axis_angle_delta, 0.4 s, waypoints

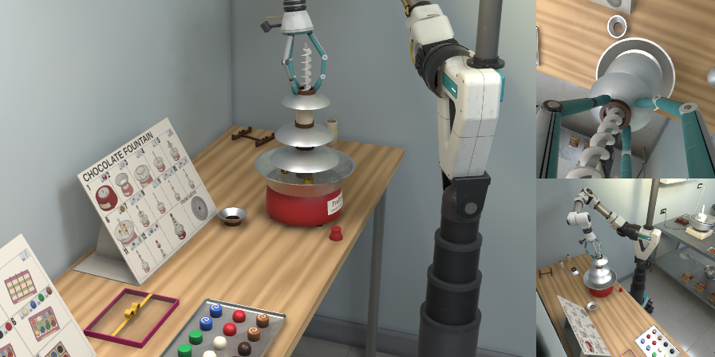R 385 -248 357, -8 21 -97, -63 -77 -11, 47, tips 0 -33 199, 20 12 197, -28 18 199. Base. Camera 684 1887 1078, -9 -91 -42, -100 10 0

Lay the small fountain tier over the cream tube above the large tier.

position: 0.0 0.0 -0.9; rotation: -0.14 0.32 0.94 0.4; gripper: 3.2; thumb: 0.0 0.8 -0.2; index: 0.0 0.0 0.0; middle: 0.8 -0.9 -0.2
base: 0.0 0.0 0.0
